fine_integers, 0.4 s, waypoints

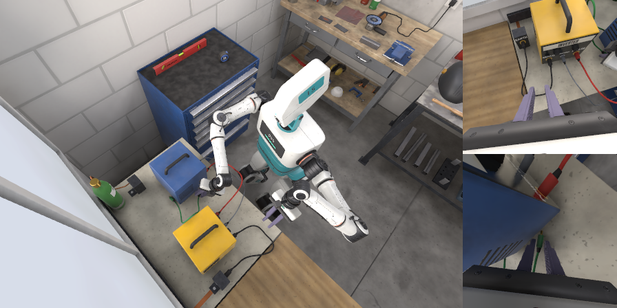R 571 10 22, 42 -28 -86, -70 51 -50, 23. L 378 337 210, 42 4 -91, 11 -99 0, 26. Base. Camera 695 472 1314, -27 -41 -87, -87 49 4
57070,959,2204,-12806,25057,-6664,2303,37828,33659,20991,-30436,-1661,-6738,2614,0,0,0

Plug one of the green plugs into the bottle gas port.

57045,944,2250,-12802,25042,-6657,5,37819,33649,20970,-30383,-1711,-6633,2614,-10,1,0
